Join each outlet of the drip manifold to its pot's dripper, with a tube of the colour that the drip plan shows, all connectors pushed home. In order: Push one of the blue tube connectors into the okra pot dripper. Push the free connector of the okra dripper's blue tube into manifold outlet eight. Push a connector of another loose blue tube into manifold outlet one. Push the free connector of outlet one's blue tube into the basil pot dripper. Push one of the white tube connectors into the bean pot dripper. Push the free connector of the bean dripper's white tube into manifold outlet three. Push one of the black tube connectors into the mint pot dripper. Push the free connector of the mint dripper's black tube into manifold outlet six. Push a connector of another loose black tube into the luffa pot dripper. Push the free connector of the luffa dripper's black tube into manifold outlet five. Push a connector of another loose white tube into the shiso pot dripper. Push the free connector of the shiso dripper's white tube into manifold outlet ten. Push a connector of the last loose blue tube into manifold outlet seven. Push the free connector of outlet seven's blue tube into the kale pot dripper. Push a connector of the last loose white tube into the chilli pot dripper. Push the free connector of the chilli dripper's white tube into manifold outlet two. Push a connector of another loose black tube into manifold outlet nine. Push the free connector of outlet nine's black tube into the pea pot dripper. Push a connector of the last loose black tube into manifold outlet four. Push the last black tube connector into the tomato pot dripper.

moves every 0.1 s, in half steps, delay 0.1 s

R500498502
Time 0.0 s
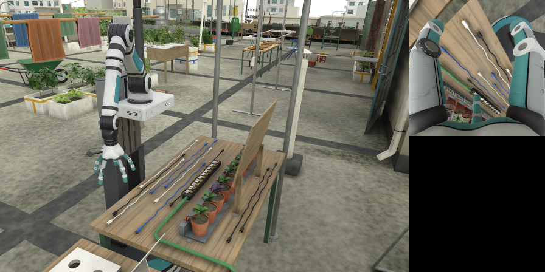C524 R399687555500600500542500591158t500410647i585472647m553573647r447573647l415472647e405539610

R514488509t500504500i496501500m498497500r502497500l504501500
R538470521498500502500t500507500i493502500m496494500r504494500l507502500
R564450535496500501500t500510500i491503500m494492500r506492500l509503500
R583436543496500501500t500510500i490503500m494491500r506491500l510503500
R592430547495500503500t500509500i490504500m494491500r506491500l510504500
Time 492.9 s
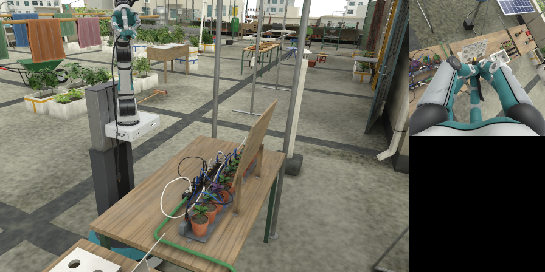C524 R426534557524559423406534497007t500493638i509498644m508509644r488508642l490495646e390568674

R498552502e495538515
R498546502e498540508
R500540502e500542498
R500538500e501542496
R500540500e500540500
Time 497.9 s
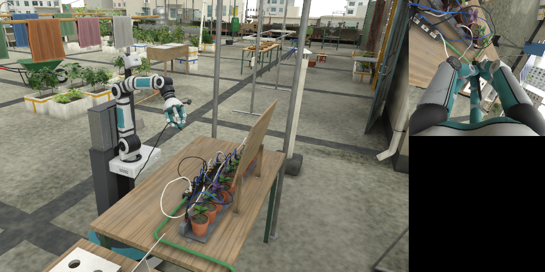C524 R474647607536573442451462421007t500493638i509498644m508509644r488508642l490494646e374629704

R569554577487454522500
R562560579487454522500
R556562582487454522500
R547566582485454521500
R539572582485454521500
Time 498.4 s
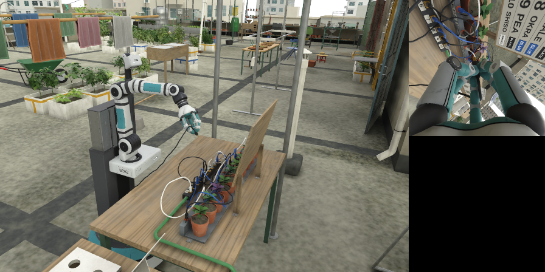C524 R494665631545575451502444417007t500493638i509498644m508509644r488508642l490494646e373629701

R529576580485454523500
R522582577484456525500
R511590572484456525500
R500596566484456525500
R485600556484456527500
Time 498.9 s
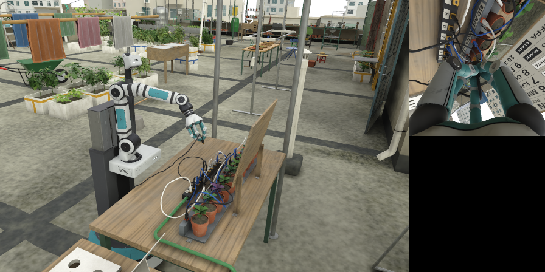C524 R501685651546577457543438434007t500493638i509498644m508509644r488508642l490494646e372629699

R480604545485460529500
R490606526490468528500
R507606508492476527500
R523590491496486518500
R535568481
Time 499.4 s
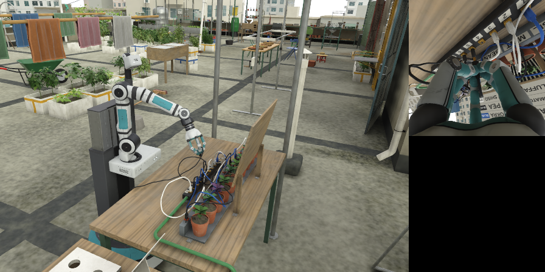C524 R499714661539584461576447462007t500493638i509498644m508509644r488508642l490494646e379628698

R544542477
R548520476
R542504477
R533496481
R517494487
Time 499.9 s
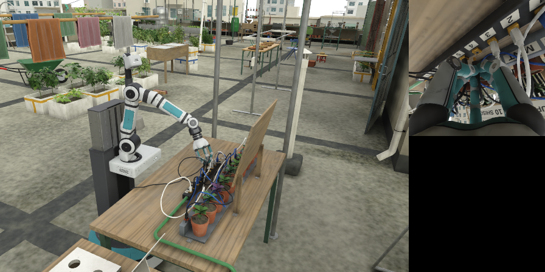C524 R511725655537585462578449463007t500493638i509498644m508509644r488508642l490494646e397629695

hold
R498496500
hold
hold
R500510500500500502500
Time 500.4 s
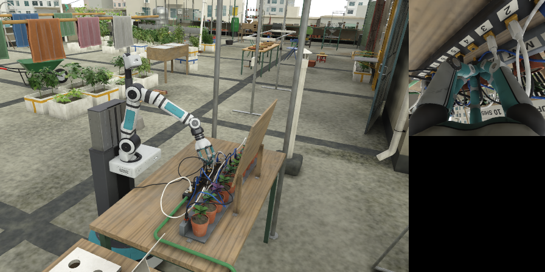C524 R513725654537585462578449463007t500493638i509498644m508509644r488508642l490494646e398629694

R502520502501500504500
R502522502
R500520500
R496518499
R496518499
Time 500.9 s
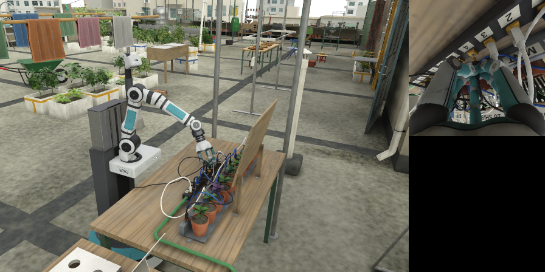C524 R513729655536585462579450463007t500493638i509498644m508510644r487508642l490494646e401630694

R498518500
R500522498
R500524498
hold
hold
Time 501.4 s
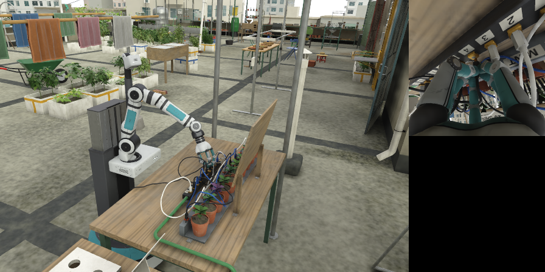C524 R513730655537585462578450463007t500494637i508500644m506511644r486506641l490494646e402630694

R500520498
R498506498
R498490500
R498480500
R498476500
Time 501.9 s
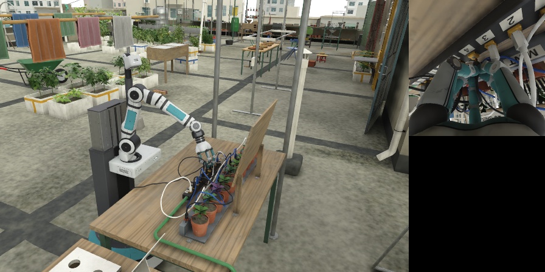C524 R513729655536585462579450463007t500494638i508500644m505511644r485505641l490494646e401630694

R498484498
Ri459510452r532475462l544521445
hold
Rt500512491i466502462m488461459r534483468l533526454
Rt500505498i469496470m495460463r528487472l522528466
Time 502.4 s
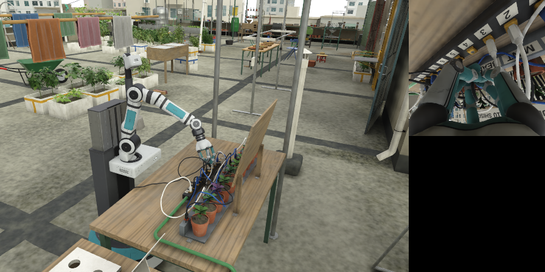C524 R513726655536585462579451463011t500505628i499515634m487516638r487492635l509490635e400630694

Rt500504499m497461466r529485470l523527466
Rt500506499i467493474m497460468r532483468l532528461
R497498497t500483517i509479514m523496511r508517509l492508508
Rt500487516i506480514m522494510r510515508l496509505
Rt500490514i501481512m520493509r512513507
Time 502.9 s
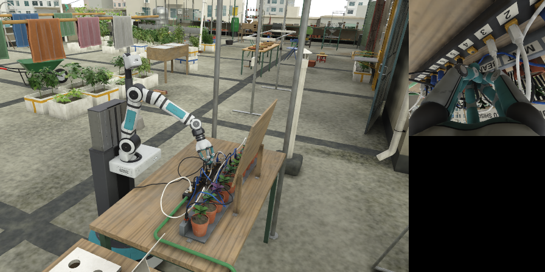C524 R513726655536585462579451463014t500507633i501518637m484513638r483494640l502491646e400630694

Rt500497509m515496505r514507503l505512497
R498500500t500500505i492492501r515502502
Rt500498502m507494499r514497500
Ri490494497r514494498
Rt500510494i476499488m493479488r520485485l523514486
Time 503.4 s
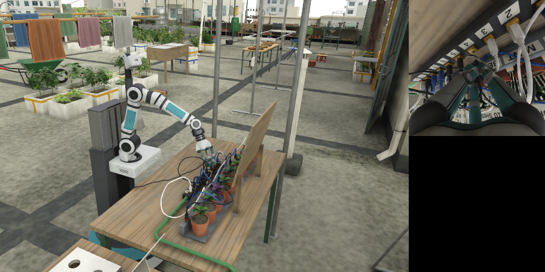C524 R513726654536585462579451463004t500500647i510505651m503514648r487505652l490491652e400630694

Rt500526482i455507466m482465469r532469462l544523463
Rt500539466i443512437m475456445r538461435l556529434
Rt500538463i443511433m475456442r537462434l555529430
Rt500536464m477455443r537464437l551529433
Rt500531471i448507446m479458453r535466448l547526446
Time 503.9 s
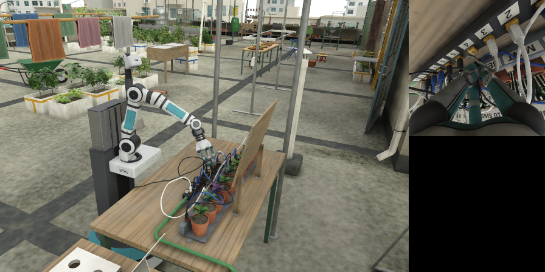C524 R513726655536585462579451463003t500504645i507508649m500513646r489501648l497492650e400630694

Rt500526478i453505458m482462463r532470459l542524458
Rt500521484i459503469m486466473r528475469l536521469
Rt500517488i465501477m489471479r526480476l530519476
hold
hold
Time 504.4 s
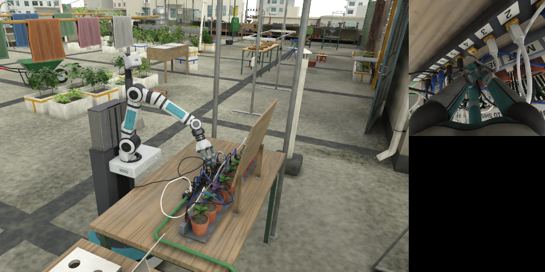C524 R513726654536585462579451463003t500503646i508508649m499513646r488501648l496491650e400630694

R498484500
R498468500
R498452500
R498444500
R494436501
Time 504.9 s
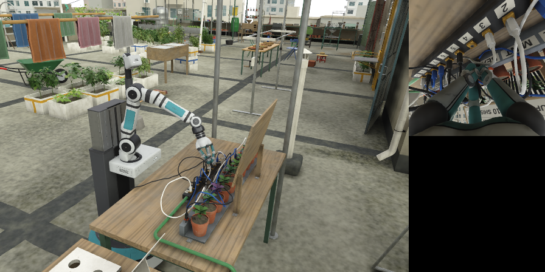C524 R513721655536585462579451463004t500503646i508507650m499514646r488501649l496491650e398629695

R491430502
R487424503
R485420505
R482422506
R480432508
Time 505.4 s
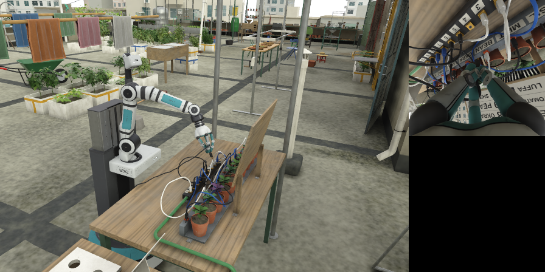C524 R511702656536585462579451463004t500503646i508507650m499514646r488501649l496491650e390628696

R485460505
R494486501
hold
hold
hold
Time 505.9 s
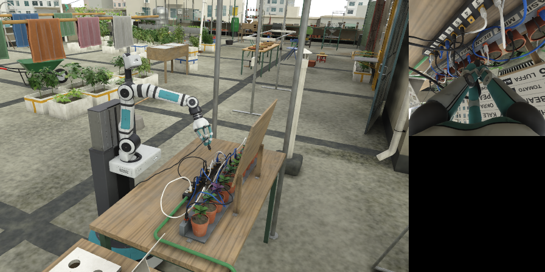C524 R509693657536585462579451463004t500503646i508507650m499514646r488501649l496491650e386628697

hold
hold
hold
hold
hold
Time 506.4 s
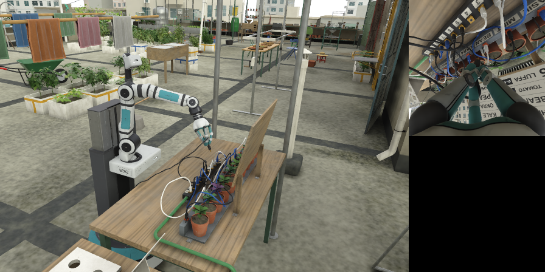C524 R509693657536585462579451463004t500503646i508507650m499514646r488501649l496491650e386628697

hold
hold
R498494498502502500500
R500472500507506495500
R501448504515512489500
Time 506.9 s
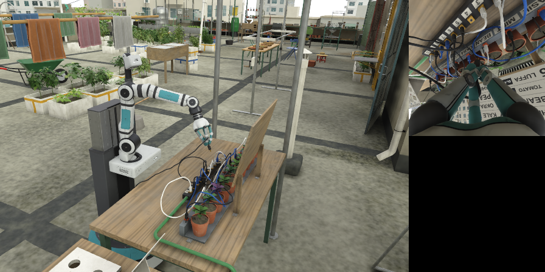C524 R509692657535586462579451462004t500503646i508507650m499514646r488501649l496491650e386628697

R504422511524518485500
R510408519529522482500t500521483i459503469m486467473r529475469l536522468
R517404526531522480500t500525480i454505462m484463467r532472463l541524461
R521408533531522480500t500528476i450506455m481460461r534469456l545526454
R526414541531524480500t500532471i447507447m480458454r536466449l547527446
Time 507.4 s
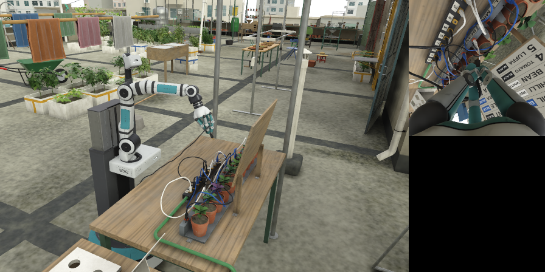C524 R512672662542587475563452440003t500504646i508508649m499513646r488501648l496491650e386628697

R528420547529524480500t500534467i445508439m478456447r537464441l550529438
R530426558529522480500t500536464i444508434m478455443r538464437l550529434
R532434567531522480500t500532467i445504437m482454445r538467440l547527438
R533448575531524480500t500527471i447498441m488455449r540471443l545520441
R529462582531524482500i447497442l545520442
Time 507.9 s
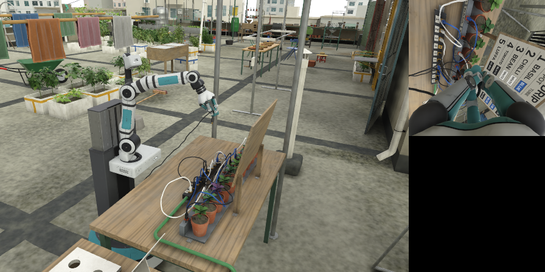C524 R521650679555583490537465414014t500512641i505519645m489513643r486494645l502498646e390628696

R527480592529522490500l545520442
R525496598528518502500t500527472r540471444
R519518600527518508500
R513534597526518510500
R506546592528518510500
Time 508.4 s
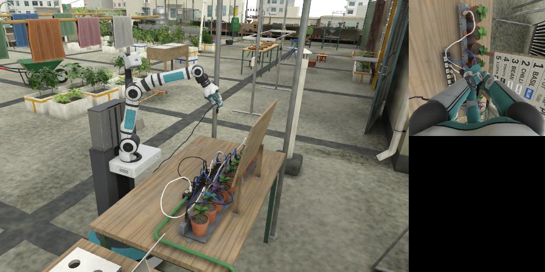C524 R528649705555583500517488402013t500511641i505519645m489513642r486493645l502497646e398629699

R501558586529518508500t500527471
R497568579529518508500
R494574574528518510500
R493580568528518510500
R492584562526518510500
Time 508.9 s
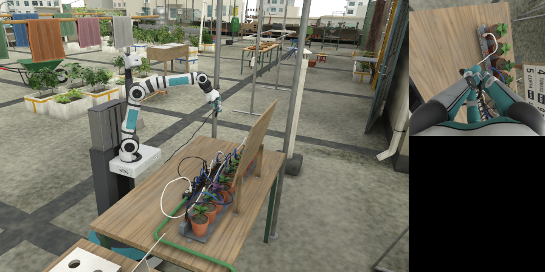C524 R529665726549587511501513401014t500511641i505519645m489513642r486493645l502497646e400630700

R489588557527518508500
R488590553529518508500
R486592546528518510500
R487596540526518510500
R488598536526518510500
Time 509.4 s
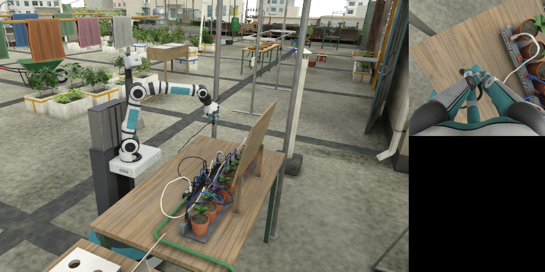C524 R526690742544586525482536409014t500511641i505519645m489512642r486493645l502497646e400630701

R486600534528518510500
R485602529529518508500
R485604523527520508500
R486602517526518510500
R487602513526518510500
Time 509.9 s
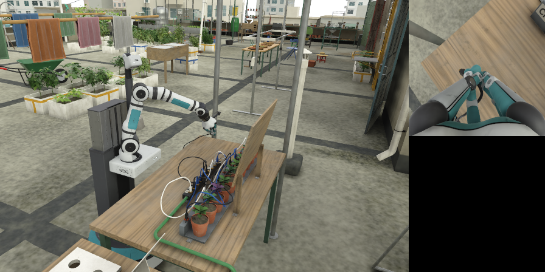C524 R523721752542581540461556427014t500512641i505519645m489512642r486493645l502497646e406631703

R490588508523516507500
R491566504517512506500
R494534501509506504500t500525474i448496447m489457454r540472448l543520447
R496510499504502501500t500521480i453495458m492461463r537475459l539518458
Rt500516486i458493469m495465473r534480469l533516469
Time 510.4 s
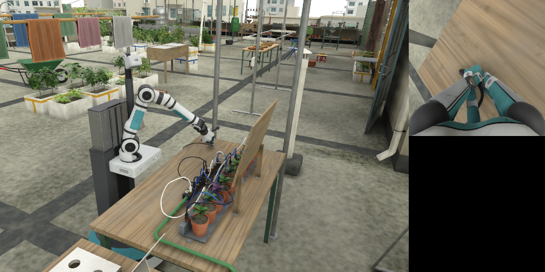C524 R521739754542577548450564441014t500511641i505519645m489512642r486493645l502497646e412633704

Rt500511492i465491479m499470481r530485478l527513478
Rt500509493i468490482m500472484r529487481l525513481
Rt500512491i464492478m498470481r531485478l528514477
R498496500t500517486i458495470m496466475r535480471l535517469
R500494502t500521482i454496463m493462468r537477464l540519461
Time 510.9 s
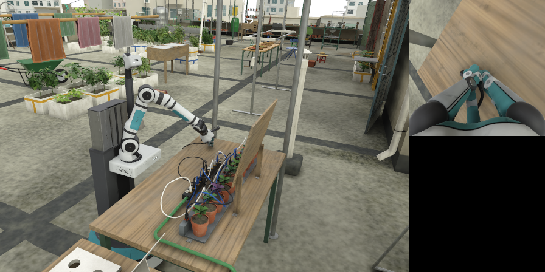C524 R521739754542577548450564442013t500510642i506517646m489513643r484493646l500496648e413633704

Rt500524478i450498455m491460462r539474457l543520454
R498498500t500519484i456496466m494464471r536478467l537518465
Rt500513490i464493477m498470480r532484477l530515475
Rt500511492i468491481m500473484r530487481l526514480
Rt500511492
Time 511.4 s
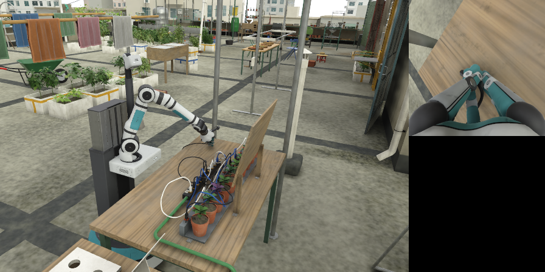C524 R521739755542577548450564442013t500510642i505518645m489512643r485493646l501496647e413633704

Rl527515478
Rl528515478
hold
hold
hold
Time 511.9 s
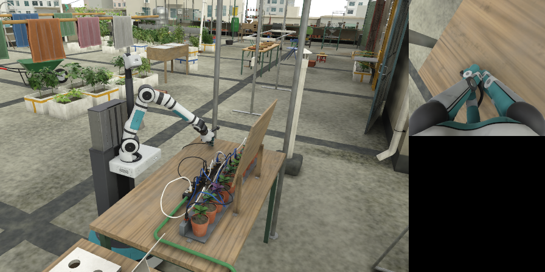C524 R521739755542577548450564442013t500509642i506516646m489512643r484493646l500495648e413633704

hold
hold
hold
hold
hold
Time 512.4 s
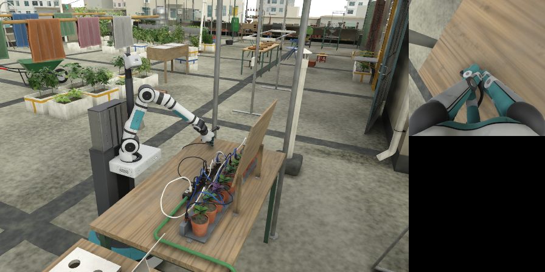C524 R521739755542577548450564442013t500509642i506516646m489512643r484493646l500495648e413633704

hold
R498496500
R498490500e500494500
R498482500e500484500
R498474500e502476500
R498466498e502468500
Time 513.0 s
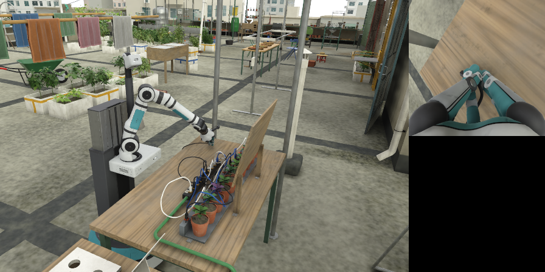C524 R521737755542577548450564442013t500509642i506516646m489512643r484493646l500495648e412632704

R498458498e500462500
R498452500e498458500
R496446499e496456499
R498448500e498456500
R498454498e502458500
